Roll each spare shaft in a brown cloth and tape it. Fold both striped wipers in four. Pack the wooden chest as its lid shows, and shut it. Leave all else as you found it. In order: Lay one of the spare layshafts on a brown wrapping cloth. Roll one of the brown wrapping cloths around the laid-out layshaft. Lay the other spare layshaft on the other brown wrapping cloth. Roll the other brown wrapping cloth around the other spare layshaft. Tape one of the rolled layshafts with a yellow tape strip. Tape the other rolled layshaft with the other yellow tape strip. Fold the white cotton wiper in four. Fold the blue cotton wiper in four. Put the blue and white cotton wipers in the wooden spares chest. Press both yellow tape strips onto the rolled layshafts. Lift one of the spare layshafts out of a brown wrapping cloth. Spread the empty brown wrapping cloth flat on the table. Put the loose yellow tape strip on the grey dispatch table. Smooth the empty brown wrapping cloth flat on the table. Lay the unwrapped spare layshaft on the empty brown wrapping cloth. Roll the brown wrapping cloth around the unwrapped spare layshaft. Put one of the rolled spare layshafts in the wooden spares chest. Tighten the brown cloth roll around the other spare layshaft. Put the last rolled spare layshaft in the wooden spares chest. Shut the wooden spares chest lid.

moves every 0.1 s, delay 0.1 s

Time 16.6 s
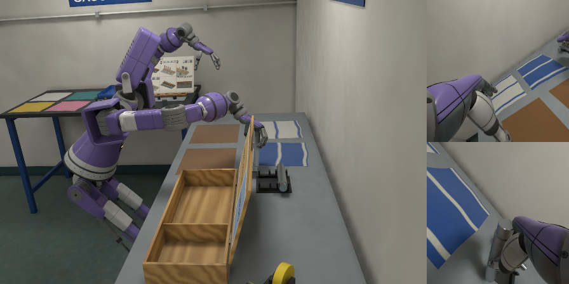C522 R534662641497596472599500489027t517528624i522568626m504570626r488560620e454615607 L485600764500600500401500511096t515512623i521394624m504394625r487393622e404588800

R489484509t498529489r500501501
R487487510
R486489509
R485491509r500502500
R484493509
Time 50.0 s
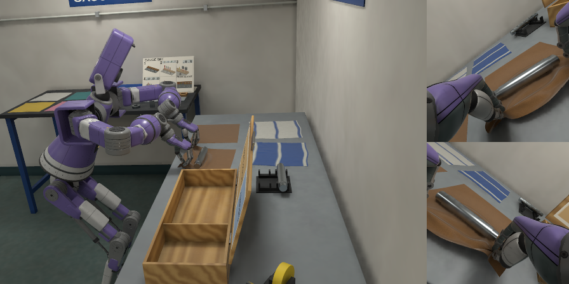C522 R455682649499600500599501489000t516544622i521556625m504552624r487550622e403627581 L461682699502600499401503511000t513459625i521451625m505450626r488453622e428630778

R502498500 L502498500501500501500
R503496499500500501500 L504497500
R504495499501500502500t503523489 L506496500501500502500
R505494499501500502500i501482492 L508495500500499503500
R507494498500500502500 L509494499500499503500
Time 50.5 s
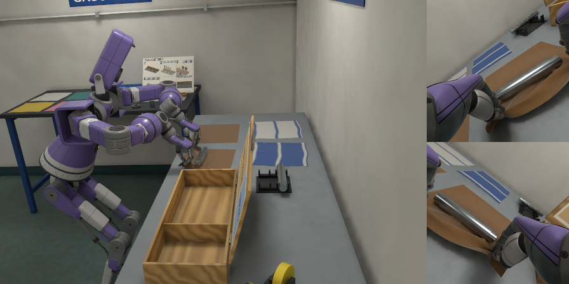C522 R457680649497600501599503489000t515544622i519556625m504552624r487549622e404626581 L464681699499600500401499511000t513459625i521451625m505450626r488453622e429629777

R508495498500500503500m500493497 L509495499501500503500
R509496499501500504500 L509496499501500504500
R510496499501500504500i500481492 L510496499501500504500
R510496499501500503500t503523488r500499500 L510496499501500504500
R510497498500500503500 L510497498500500504500
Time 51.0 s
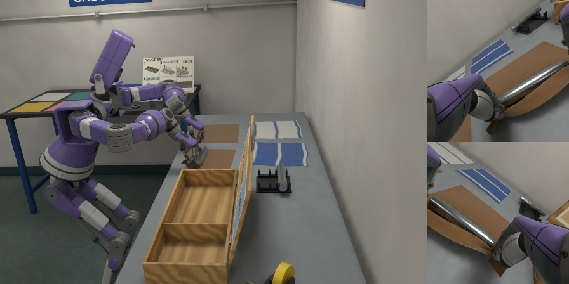C522 R461678648491600502599509489000t515544622i517557625m503551624r487549622e405624583 L468679699493600501401493510000t513459625i521451625m505450626r488453622e430627775

R509498497500500504500 L510497498500500504500
R510499498501500504500 L511497498501500504500
R510500499501500504500 L511498499501500504500
R510500499501500505500 L511499498501500505500
R510500499501500505500 L510500498500500505500
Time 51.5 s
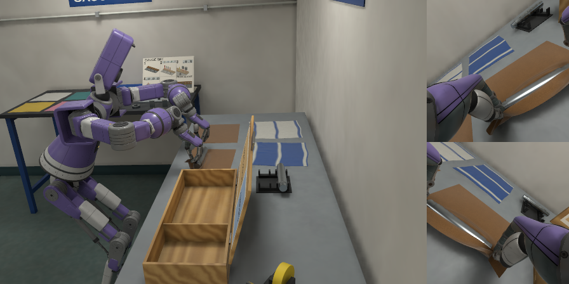C522 R466678648485599502598516489000t515544622i516557625m503551624r487548622e407623585 L473677698486599502402486510000t513459625i521450625m505450626r488453622e432627772

R511500498501500505500 L511500498501500505500
R510500498500500505500 L511501499501500505500
R510500498500500505500 L511500499501500505500e504496490
R510500499501500504500 L511500499501500505500e504496490
R511501498501500504500 L511500498501500505500e504497490
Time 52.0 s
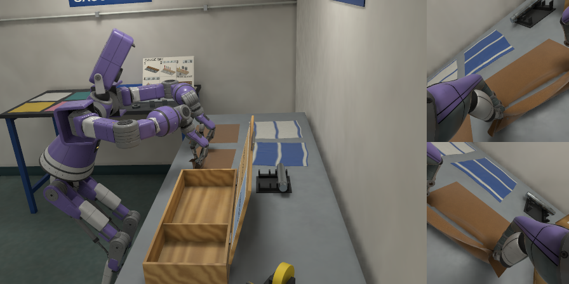C522 R471677647475597503596525489000t515544622i516557625m503551624r487548622e411623588 L478677697476597503403476510000t513459625i521450625m505449626r488453622e434626768

R510501498501500505500 L510501498501500505500
R510500498501500505500 L511500499500500505500
R510500499501500505500e508495510 L511501499500500505500
R511501499500500505500e509498511 L511502499501500505500
R511501498500500504500e509499511 L511502498501500505500
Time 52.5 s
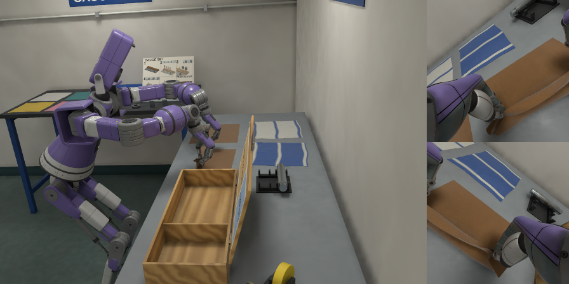C522 R476677647466594504593534490000t515544622i516557625m503551624r487548622e415622594 L484678697466594504406466510000t513459625i521450625m505449626r488453622e436625761

R509503498501500504500 L509502498501500505500
R507501499501500504500 L508500498501500503500
R505502499 L506502499501500503500
R504500499500500502500 L505501500
L502500500500500501500
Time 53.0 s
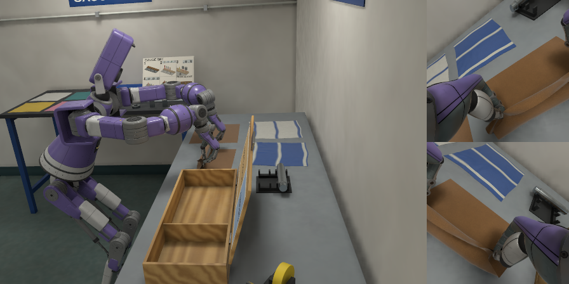C522 R479678646460592505591540490000t515544622i516557625m503551624r487548622e418623597 L487678696460592505409460510000t513459625i521450625m505449626r488453622e438626757

R501500500
hold
hold
hold
hold
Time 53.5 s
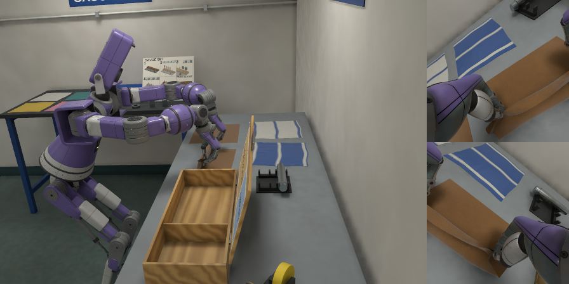C522 R480678646460591505591541490000t515544622i516557625m503551624r487548622e418623598 L488678696460591505409460510000t513459625i521450625m505449626r488453622e438626756

hold
hold
hold
hold
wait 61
R501500500500500501500 L501500500500500501500
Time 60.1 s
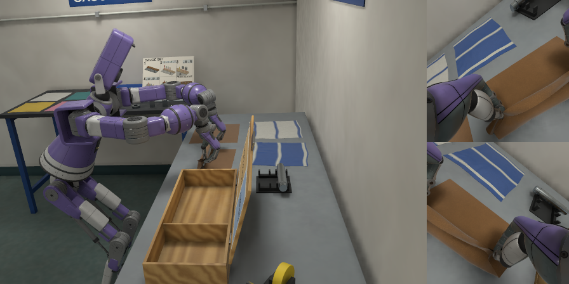C522 R480678646460591505591541490000t515544622i516557625m503551624r487548622e418623598 L488678696460591505409460510000t513459625i521450625m505450626r488453622e438626756

R503501499 L502501500500500502500
R504501499501500503500 L503502499500500503500
R505502499501500504500 L504502499501500504500
R507503499501500504500 L506502499501500504500
R508504499500500505500 L506504499501500505500
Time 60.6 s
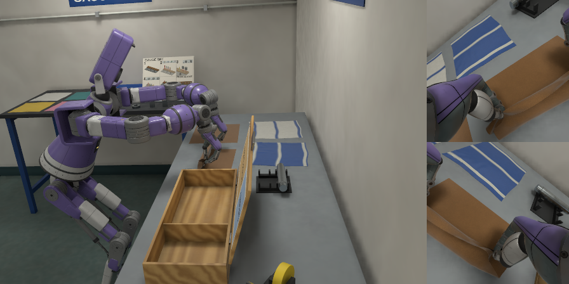C522 R481679646456590506589544490000t515544622i516557625m503551624r487548622e419624600 L489679696456590505411456510000t513459625i521450625m505449626r488453622e439626754

R507505499500500505500 L506505500501500506500
R506505499501500505500 L505505500501500505500
R505506499501500505500 L505506499501500504500
R505506499501500505500 L504507499501500504500
R504507500500500504500 L503507499501500504500
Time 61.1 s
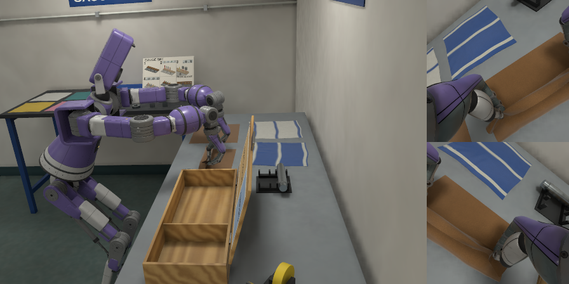C522 R484681645448585506585552491000t515544622i516557626m503551624r487548622e423625607 L491681696448585506415448509000t513459625i521450625m505449626r488453622e440627747

R503506500500500503500 L502506500500500504500
R501504500500500502500 L502504500
R501503500500500502500 L502503500500500501500
hold
hold
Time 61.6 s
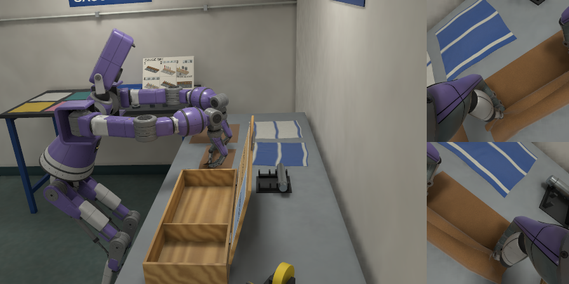C522 R485683645443582507582557491000t515544622i516557626m503551624r487548622e425627612 L492684696443582506418443509000t513459625i521450625m505449626r488453622e440629742

hold
Rt504523489
Rt502514493i503486494m501498498r500504500
Rt501497500i504498498m501507500r500511501
Rt500485503i502507500m501512501r500514501
Rt499483503i502509500m500514502r500509500
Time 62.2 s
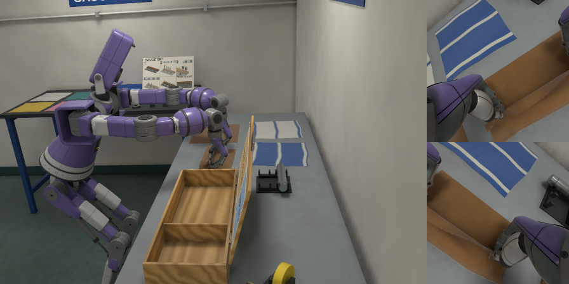C522 R485684645443582506582557491000t516543622i520557625m504554624r487555622e425627612 L492684696444582506418443509000t513459625i521450625m505449626r488453622e440629742

Rt499485502r500508499
Rt499494500i501504500m500504500
Rt500499500r500504500
Rm500499500
Ri500499500
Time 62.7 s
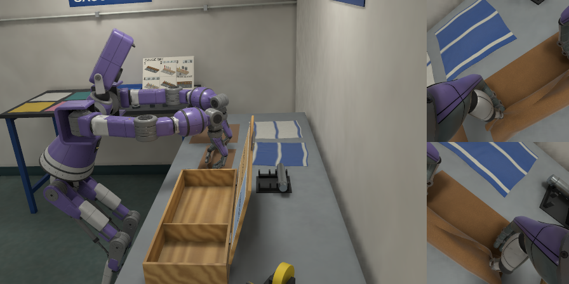C522 R485684645443582506582557491024t515528624i521566625m504566625r487566621e425627612 L492684696444582506418443509000t513459625i521450625m505449626r488453622e440629742

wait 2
R502500499500500499500
R505500499500500498500
R508500498500500496500
R510499498499500495500
R512499497499500493500
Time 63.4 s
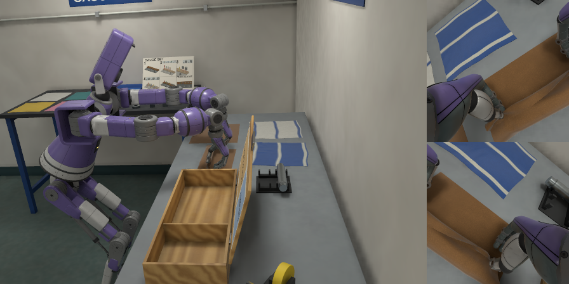C522 R488684645446584506584554491022t515528624i521565625m504565626r487566622e425627612 L492684696444582506418443509000t513459625i521450625m505449626r488453622e440629742

R513498497499500492500
R513497497499500490500
R513494496498500489500
R511491496498500489500
R509489496498500490500
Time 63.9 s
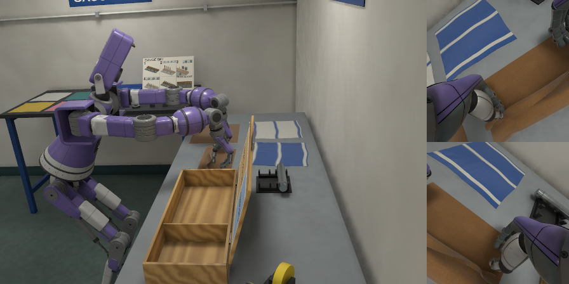C522 R495682643461592505591540490022t515528624i521565625m504565626r487566622e424625609 L492684696444582506418443509000t513459625i521450625m505449626r488453622e440629742

R506488497499500491500
R504489497499500492500
R502491498499500495500
R501494499500500497500
R501497500500500498500 L500500500
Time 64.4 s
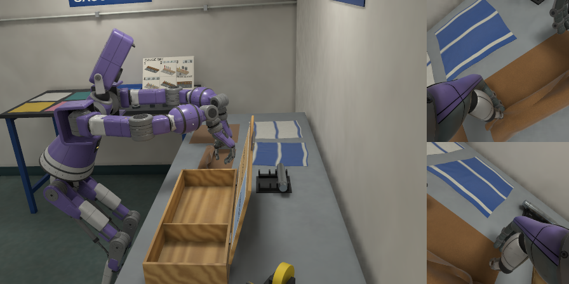C522 R498677642473596503596527489022t515528624i521565625m504565626r487566622e422623605 L492684696444582506418443509000t513459625i521450625m505449626r488453622e440629742

hold
hold
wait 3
Lt506467484m500510494
Lt504477489i499512495m499504496r500496500
Lt503497497i500495500m499493499r499486501
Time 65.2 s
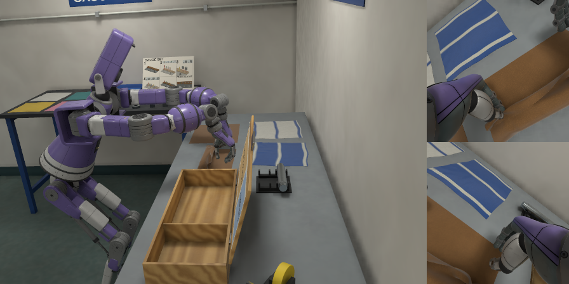C522 R498676642475597503596526489022t515528624i521565625m504565626r487566622e422623605 L492684696444582506418443509000t513459625i521450625m505449626r488453622e440629742

Lt502511499i499487500m500490498r500484500
Lt502515500i499485500m501488500r501490500
Lt501516501i498486499m500490501r501493499
Lt500507501i499494500
Lt500501500m500498500
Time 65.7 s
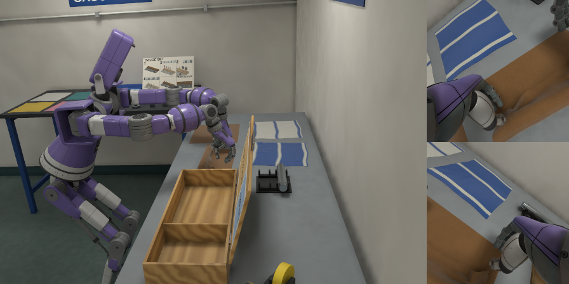C522 R498677642474597503596526489022t515528624i521565625m504565626r487566622e422623605 L492684696444582506418443509019t515471624i521436625m504437625r488437622e440629742

Lt500499500i500501500
hold
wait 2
L501501500500500499500
L503502499500500497500
L506503499499500494500
